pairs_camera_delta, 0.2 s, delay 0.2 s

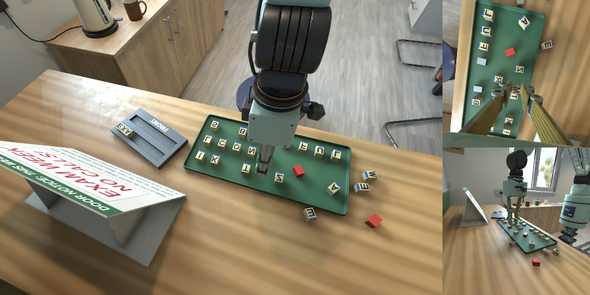R 111 41 590, 5 56 83, -27 80 -53, 27. Camera 592, -5 -56 -83

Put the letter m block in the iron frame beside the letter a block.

position x=-88 y=-32 z=+8 rotation rx=+0.6 ry=+2.9 rz=+4.2 grip=-10
